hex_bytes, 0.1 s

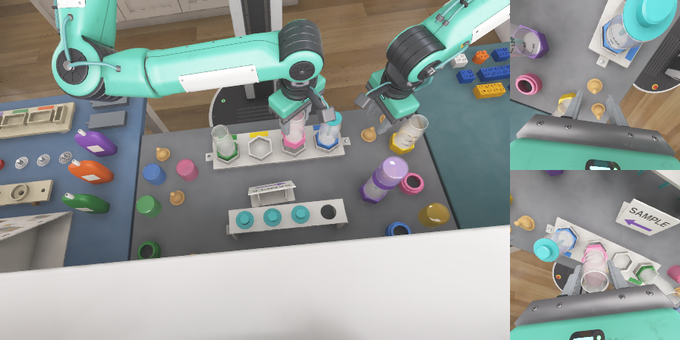R 41 546 346, 0 100 0, -77 0 -63, 47. L 243 597 371, -1 100 0, -35 0 94, 44. Base. Camera 672, -9 92 39, 100 9 0

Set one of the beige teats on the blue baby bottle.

7FF801833800800800A057FC7FF82E800800800995800800800
